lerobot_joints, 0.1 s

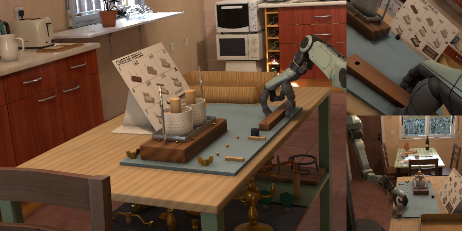R joints 61 23 80 30 -81 -53, 468 -460 33, 0 0 -100, 99 -11 0, 48, tips 19 23 149, 31 90 150, 8 89 150, -13 48 79. Torso joints 666. Base. Camera 87 1520 574, 36 -90 -25, -93 -35 -8
{"j1.pos": 60.5, "j2.pos": 23.0, "j3.pos": 80.2, "j4.pos": 29.7, "j5.pos": -80.6, "j6.pos": -53.1, "grip.pos": 41, "thumb_x.pos": 19.4, "thumb_y.pos": 22.7, "thumb_z.pos": 148.6, "index_x.pos": 30.9, "index_y.pos": 89.7, "index_z.pos": 149.9, "middle_x.pos": 7.8, "middle_y.pos": 89.5, "middle_z.pos": 150.1, "ring_x.pos": -13.4, "ring_y.pos": 48.4, "ring_z.pos": 79.3, "t1.pos": 666.0, "forward.pos": 0.0, "left.pos": 0.0, "turn_left.pos": 0.0}

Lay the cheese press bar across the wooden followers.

{"j1.pos": 60.5, "j2.pos": 23.0, "j3.pos": 80.3, "j4.pos": 29.7, "j5.pos": -80.6, "j6.pos": -53.1, "grip.pos": 35, "thumb_x.pos": 19.4, "thumb_y.pos": 27.2, "thumb_z.pos": 148.6, "index_x.pos": 30.9, "index_y.pos": 85.2, "index_z.pos": 149.9, "middle_x.pos": 7.8, "middle_y.pos": 84.5, "middle_z.pos": 150.2, "ring_x.pos": -13.5, "ring_y.pos": 49.2, "ring_z.pos": 78.9, "t1.pos": 666.0, "forward.pos": 0.0, "left.pos": 0.0, "turn_left.pos": 0.0}
